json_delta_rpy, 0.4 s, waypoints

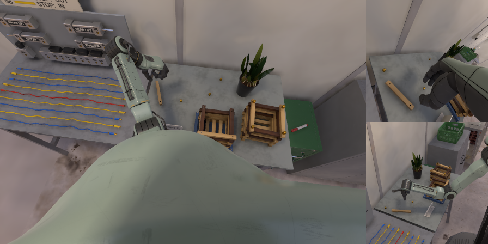R 700 12 197, -1 0 -100, 21 -98 0, 36, tips 19 29 148, 31 84 150, 8 84 149, -14 48 80. Base. Camera 94 -12 878, 43 -8 -90, -19 -98 0

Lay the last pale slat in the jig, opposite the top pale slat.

{"arm": {"position": {"x": -1.8, "y": -0.2, "z": 0.3}, "rotation": {"roll": 0.0, "pitch": -0.1, "yaw": 0.0}, "grip": 0.32, "thumb": {"thumb_x": 0.1, "thumb_y": -0.6, "thumb_z": 0.2}, "index": {"index_x": -0.9, "index_y": -0.3, "index_z": 0.0}, "middle": {"middle_x": 0.0, "middle_y": 0.1, "middle_z": 0.0}, "ring": {"ring_x": 0.0, "ring_y": 0.0, "ring_z": 0.1}}, "base": {"forward": 50.4, "left": 0.0, "turn_left": 0.0}}
